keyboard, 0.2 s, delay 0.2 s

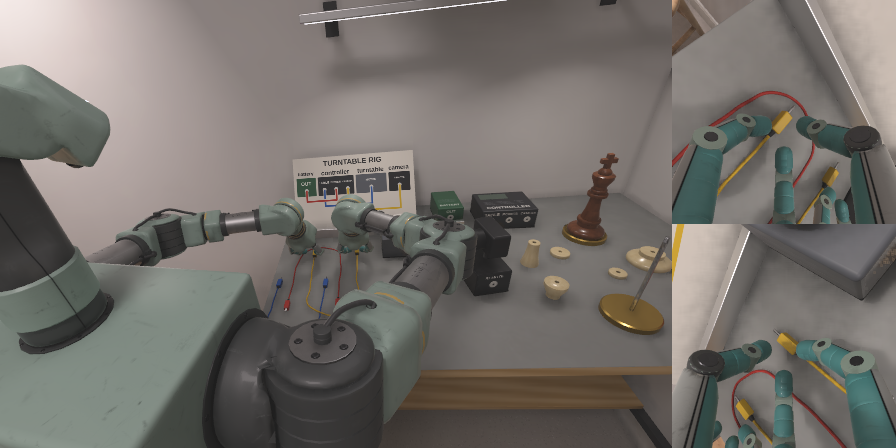R 1 584 833, 3 81 59, -4 59 -81, 27, tips 0 -22 147, 19 11 147, -19 11 146. L -139 583 841, 12 81 57, 15 -59 80, 28, tips 0 22 147, 19 -11 147, -19 -11 146. Base. Camera 629, -5 51 86, 99 10 0

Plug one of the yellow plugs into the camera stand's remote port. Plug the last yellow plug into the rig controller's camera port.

R> f8 w4 L> d2 f8 w5
